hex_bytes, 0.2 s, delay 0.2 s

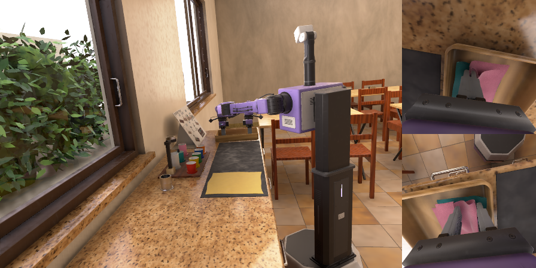R 314 511 2014, 0 100 1, -16 1 -99, 36. L 121 511 2047, 1 100 2, 16 -2 99, 2. Base. Camera 543, -2 23 97, 99 10 0

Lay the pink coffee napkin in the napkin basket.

7FF7F179A8008008009D27FB80179A8008008009D2800800800
